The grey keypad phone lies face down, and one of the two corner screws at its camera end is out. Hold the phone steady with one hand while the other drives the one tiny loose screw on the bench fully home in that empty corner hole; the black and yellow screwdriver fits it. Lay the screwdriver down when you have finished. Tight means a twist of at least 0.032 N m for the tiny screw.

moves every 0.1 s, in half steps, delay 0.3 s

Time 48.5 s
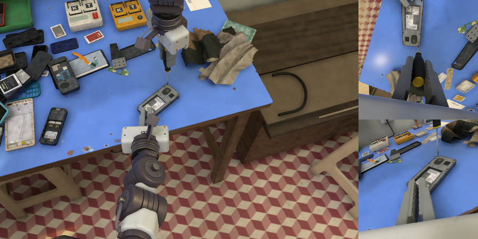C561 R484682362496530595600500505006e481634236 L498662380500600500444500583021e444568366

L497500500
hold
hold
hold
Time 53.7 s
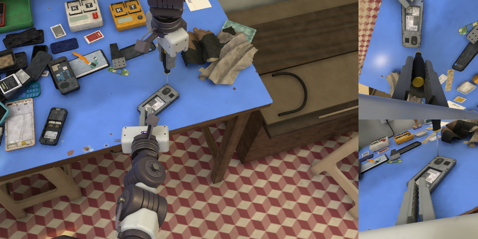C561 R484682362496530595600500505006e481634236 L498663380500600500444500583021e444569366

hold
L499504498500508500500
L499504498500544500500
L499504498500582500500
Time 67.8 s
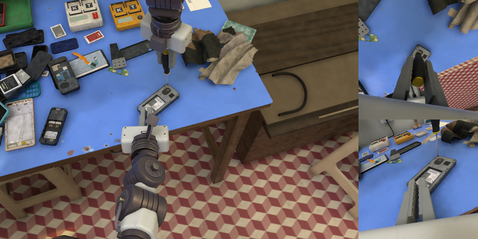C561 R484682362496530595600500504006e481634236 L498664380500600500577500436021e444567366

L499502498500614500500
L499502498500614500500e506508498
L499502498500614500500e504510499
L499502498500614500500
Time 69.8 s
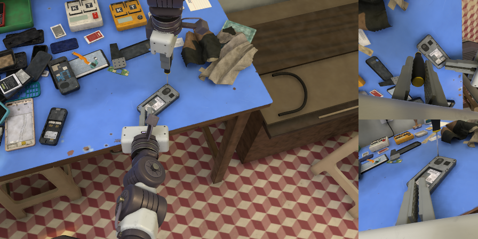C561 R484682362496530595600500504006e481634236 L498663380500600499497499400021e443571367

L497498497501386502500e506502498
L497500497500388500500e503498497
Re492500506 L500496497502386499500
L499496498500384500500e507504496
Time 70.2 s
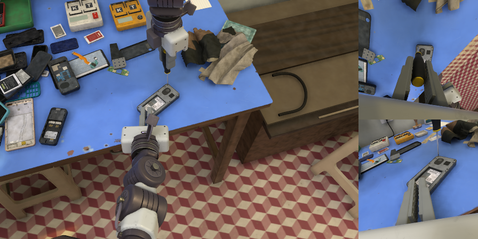C561 R484682362496530595600500504005e481634236 L498664380500600500572500430021e443572367

L497500497500388500500e509502495
L497500497500386500500
L500498497500386500500e507504496
L499498498500384500500e507502496
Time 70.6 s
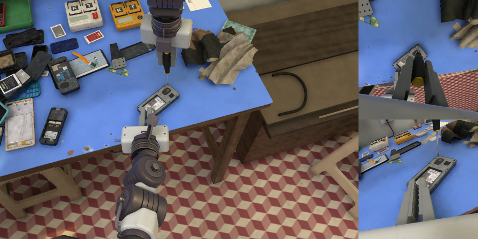C561 R484682362496530595600500504005e481634236 L498663380500600500600500505021e443571367

L499498498500386500500e507498496
L497498497500388500500
L499498498500388500500e507500496
Re501504504 L499498498500388500500
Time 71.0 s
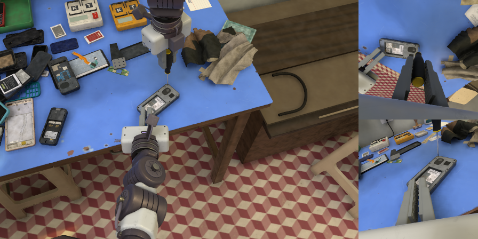C561 R484682362496530595600500505005e480633236 L498663380500600500563500578021e443571367

L500496497500388500500e511498491
Re498504504 L497498497500386500500
L499496498500386500500e506502498
L497500500500394500500
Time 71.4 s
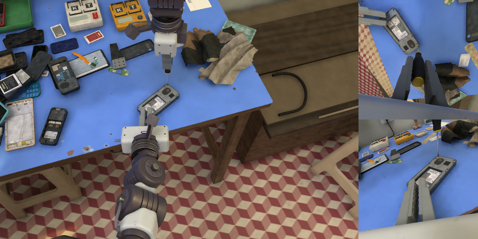C561 R484682362496530595600500504005e482634236 L498664380500600500485500599021e443572366

L496502498500432500500
L499500496500474500500
hold
L499500498
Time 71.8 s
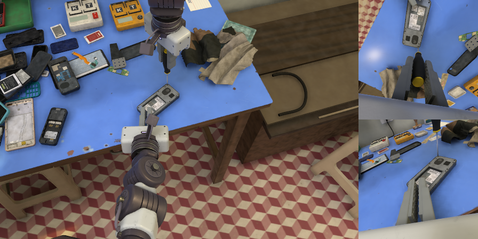C561 R484682362496530595600500504005e481634236 L498663380500600500425500566021e443573367

L497502500
L497502500500508500500
L497502497500546500500e509494492
Re497502505 L497502497500588500500
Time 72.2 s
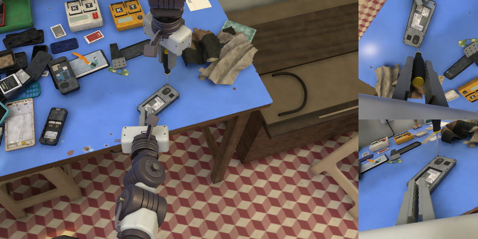C561 R484682362496530595600500504005e481634236 L498664380500600500424500565021e443573366

L497502497500610500500
L499504498500614500500
L499502498500614500500
L499502498500614500500
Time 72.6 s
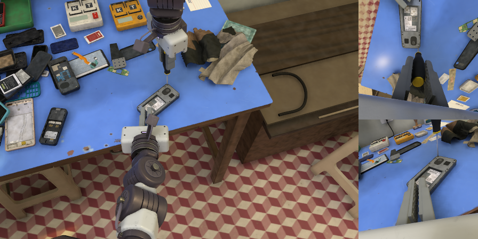C561 R484682362496530595600500505005e481634236 L498664380500600500466500594021e444570366

L499504498502614499500
L497502497502612499500e502498499
L499502498500612500500e504512499
L499504498500614500500
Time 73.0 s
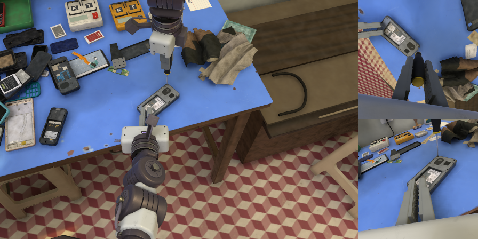C561 R484682362496530595600500504005e481634236 L498664380500600500547500588021e444567365

L499502498500614500500e506504498
L499502498502616499500e500506500
L499504498500614500500
L499502498500612500500e504508499
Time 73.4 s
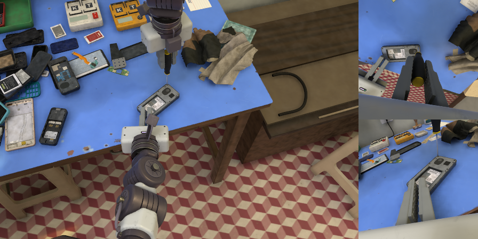C561 R484682362496530595600500504005e481634236 L498664380500600500597500525021e444567366

L499502498500614500500
L497504500500614500500e500502500
L499502498500616500500e500504500
R499512496 L499502498500616500500
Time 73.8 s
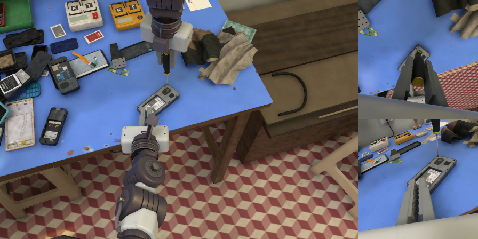C561 R484682362496530595600500505005e480634236 L498664380500600500585500447021e444567366

L499504498500614500500e506506498
R499510496 L499504498500614500500
L499502498500614500500e506510498
L499502498500614500500
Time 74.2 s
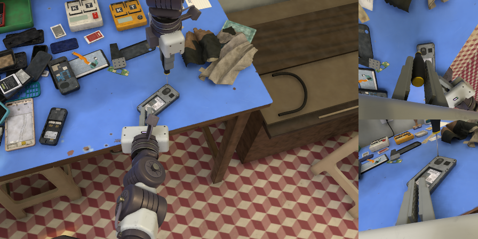C561 R484682362496529595600500505005e481634236 L498664380500600500517500401021e444567366

L499502498500614500500e504512499
L499502498500608500500
L499502498500568500500
L499502498500526500500
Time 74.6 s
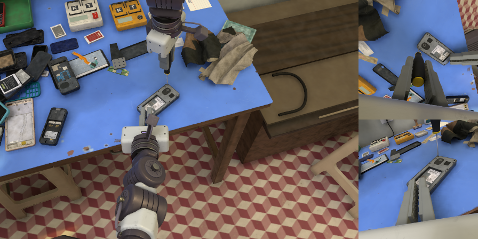C561 R484682362496530595600500505005e481634236 L498664380500600500439500421021e444568366

hold
hold
L499500498
L499496498500492500500
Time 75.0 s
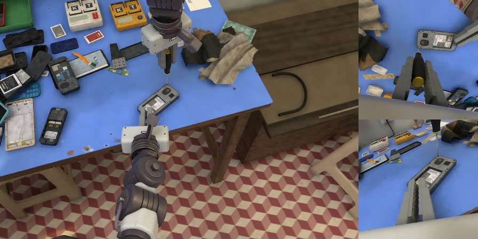C561 R484682362496530595600500505005e481634236 L498664380500600500418500443021e444567365

L499496498500452500500
L500496497500412500500
L497496497500392500500
L497496497500386500500
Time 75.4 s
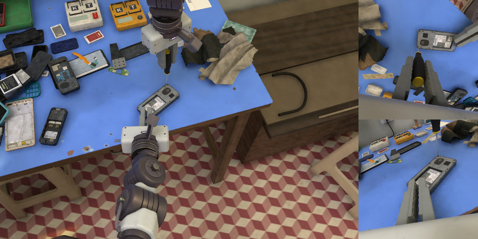C561 R484682362496530595600500505005e481634236 L498664380500600500427500432021e444568366

L497498497500388500500
L499500498500388500500e503512500
L499498498500386500500e505500496
Re497500505 L500498497500388500500e507496496
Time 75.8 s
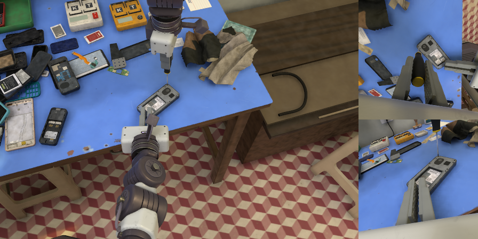C561 R484682362496530595600500505005e481634236 L498663380500600499498499400021e443571367

L500498497501386502500
L499498498501386502500e506500498
L497500497500386500500
L500496497500388500500e506500498
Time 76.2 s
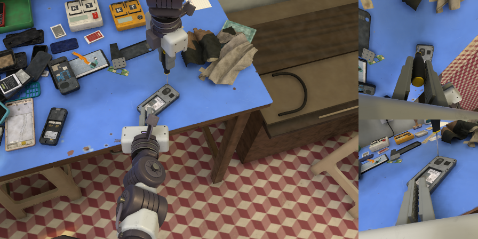C561 R484682362495530595600500505005e481634236 L498663380500600500572500431021e443571367

L499498498500386500500
L499498498500388500500e506502498
L497500497500386500500e506496495
Re497502505 L500498497500386500500
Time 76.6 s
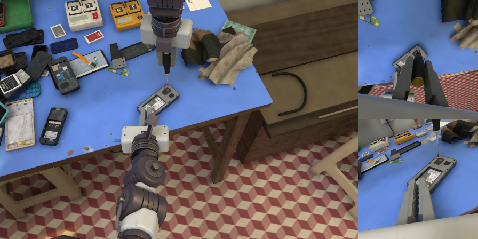C561 R484682362495530595600500505005e481633236 L498663380500600500600500506021e443572367

L499498498500386500500e506504498
L499498498500386500500e507504496
L496500498500386500500e506500495
Re498504504 L497498497500386500500
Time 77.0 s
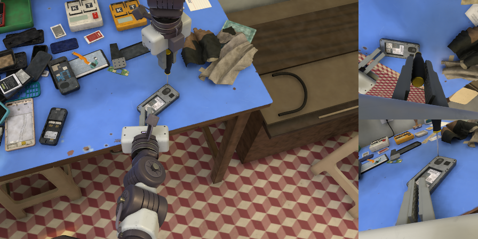C561 R484682362495530595600500505005e481633236 L498663380500600500563500578021e443571366

L500496497500386500500e507502496
L499498498500388500500
L499500498500388500500e507504496
L499500498500394500500
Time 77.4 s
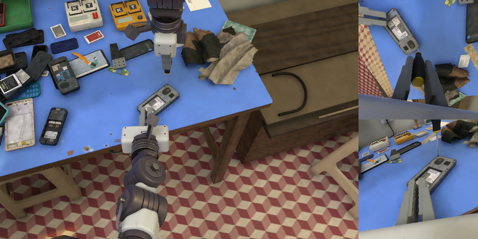C561 R484682362495530595600500505005e481634236 L498663380500600500484500599021e443571366

L500498497500434500500
L497500497500474500500
L499500498500496500500
hold
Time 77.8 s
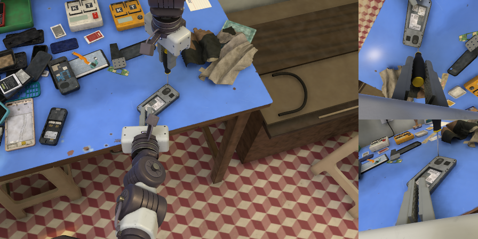C561 R484682362495530595600500505005e480633236 L498664380500600500425500566021e443572366

L499502498
L499502498500508500500
L497502500500546500500
L497502500500586500500e505486496
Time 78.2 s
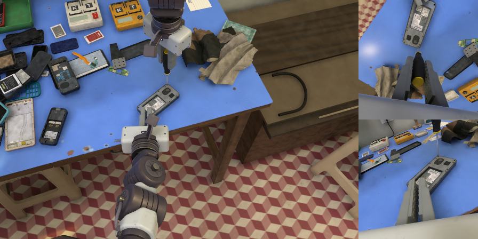C561 R484682362495530595600500505005e480633236 L498664380500600500424500565021e443573366

L497504497500610500500
L497502497501614502500
L499502498500616500500
L497504500500614500500
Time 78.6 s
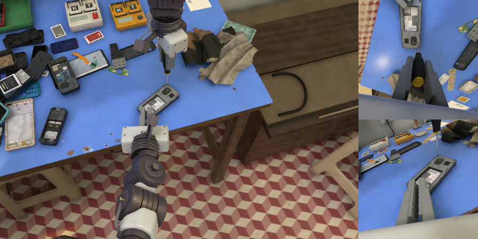C561 R484682362496530595600500505005e481634236 L498664380500600500476500597021e444570366

L496504498500614500500
L497502497502616499500e506502498
L499504498500616500500
L499504498500614500500e506510498
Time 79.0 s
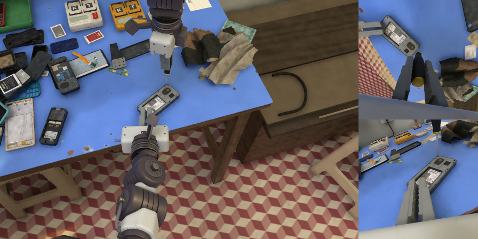C561 R484682362496530595600500505005e481634236 L498664380500600500546500589021e444567365

L499502498500614500500
L499504498500612500500e500506500
L497504500500616500500
L497502500502616499500e498506501
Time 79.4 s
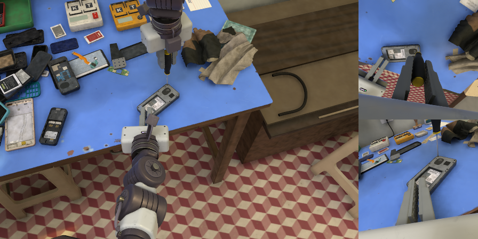C561 R484682362496530595600500505005e481634236 L498664380500600500597500526021e444567365

L499504498502616499500
L499504498500616500500e504508499
L499502498500616500500e503510500
L499504498500612500500
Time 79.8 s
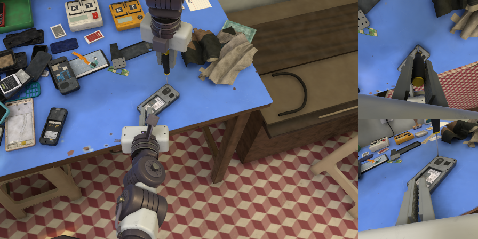C561 R484682362496530595600500505005e481634236 L498664380501600500584500446021e443567366

L499504498500614500500e506506498
L499504498500614500500
L499504498500616500500e506508498
L499502498500616500500
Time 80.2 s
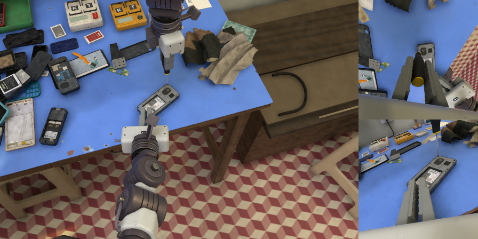C561 R484682362496530595600500505005e481634236 L498664380500600500518500402021e444567366

L499502498500614500500e506510498
L499504498500608500500
L496502498500570500500
L496502498500528500500
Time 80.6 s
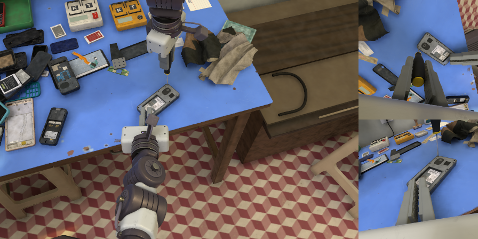C561 R484682362496530595600500505005e481634236 L498664380500600500440500420021e444568365

hold
hold
L499500498
L500496497500492500500
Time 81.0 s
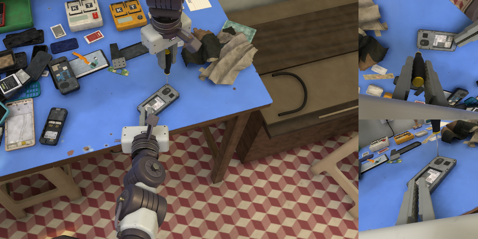C561 R484682362496530595600500505005e481634236 L498664380500600500418500443021e444567366

L500496497500454500500
L497496497500412500500
L497496497500392500500
L499498498500390500500
L499498498500386500500
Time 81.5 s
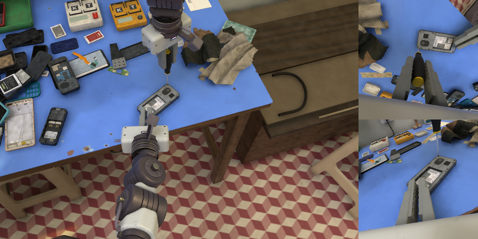C561 R484682362496530595600500505005e481634236 L498664380500600499433500426021e443569366

L497498497500386500500e505510496
Re497502505 L499498498500388500500
L500498497500386500500e506504498
L499498498500388500500e506500498
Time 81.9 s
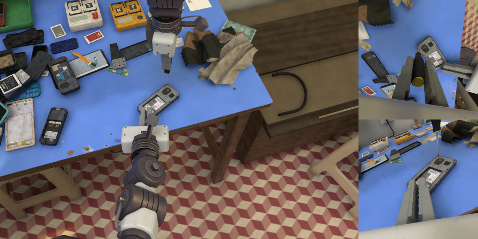C561 R484682362496530595600500505005e481634236 L498663380501600500508499400021e443572367

L497500497500388500500e505498496
Re498504504 L499498496500386500500
L499496496501388502500e507500496
L499498498501388502500
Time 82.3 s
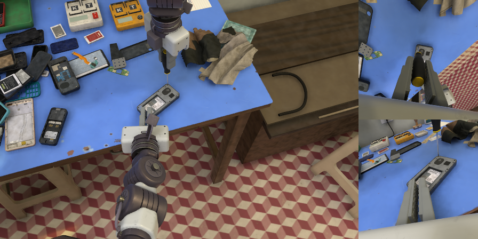C561 R484682362496530595600500505005e481634236 L498664380501600500579499439021e442571367

L499500498500388500500e509504495
L499498498500388500500
L499498498500386500500e506502498
L497500497500386500500e506500498
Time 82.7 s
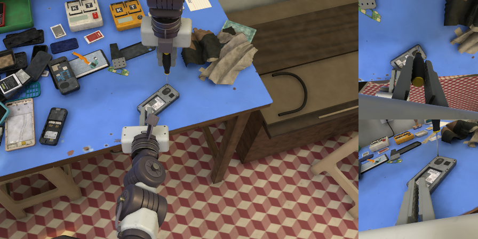C561 R484682362496530595600500505005e481634236 L498663380500600501599500516021e443572367

L500498497500386500500e507498496
L499498498500388500500e507502496
L499498498500388500500e506504498
L499498498500388500500e506500498
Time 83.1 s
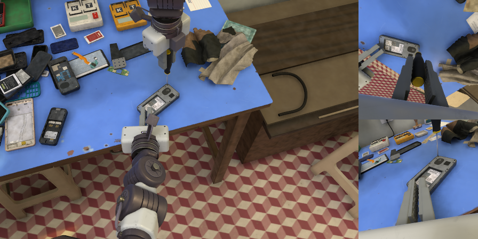C561 R484682362495530595600500505005e481633236 L498663380500600500554500584021e443571366

L497500497500388500500
L499498498500386500500e508502494
L499498498500394500500
L500496497500434500500
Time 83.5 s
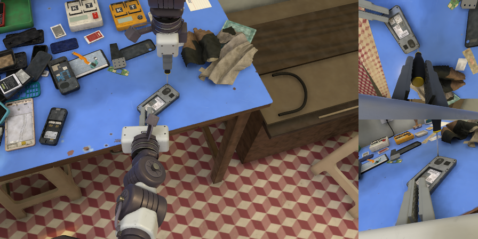C561 R484682362496530595600500505005e480633236 L498663380500600500475500597021e443572366

L497498497500474500500
L497502497
hold
L499502498
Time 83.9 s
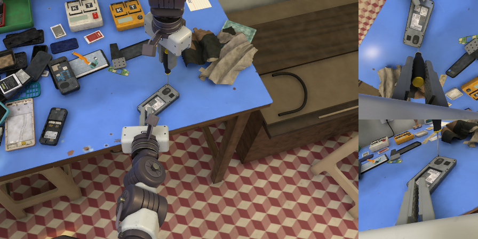C561 R484682362496530595600500505005e481634236 L498663380499600500425500566021e443572366

L497504500500508500500
L497504500500546500500e506494498
L497504500500588500500
L497504500501610502500
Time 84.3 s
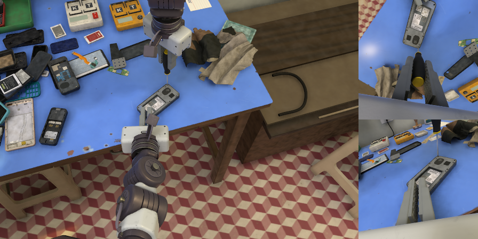C561 R484682362496530595600500505005e481634236 L498664380500600500424500565021e443573366

L497504500501614502500
L497504500500616500500
L497504500500616500500
L496504498502614499500
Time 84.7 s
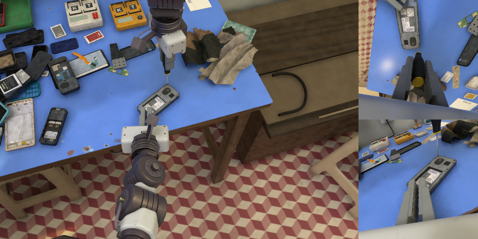C561 R484682362496530595600500505005e481634236 L498664380500600500476500597021e444570366

L496504498502614499500e502500499
L497504500500616500500
L499504498501614502500e506508498
L499504498501614502500
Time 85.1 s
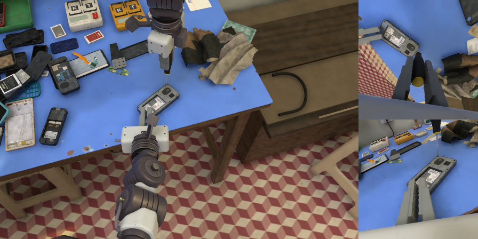C561 R484682362496530595600500505005e481634236 L498664380500600500556500583021e443567366

L497504500500614500500e504508499
L497504500500614500500
L497504500500614500500e500504500
L497504500500614500500e504512499
